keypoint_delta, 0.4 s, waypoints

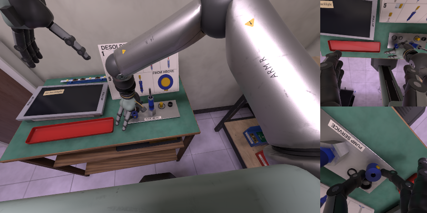R -131 524 334, -1 100 0, -59 0 -80, 27, tips 0 -24 144, 23 93 137, 0 21 146, -23 93 137. L -305 209 338, 0 100 0, 99 0 12, 126, tips 0 76 145, 23 -74 147, 0 -74 147, -23 -74 147. Camera 580, 0 81 59, 100 0 0

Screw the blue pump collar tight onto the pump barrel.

R521405515492501487509501512t500510497i500491506m500485495r500488507 L500500499500500501500499501
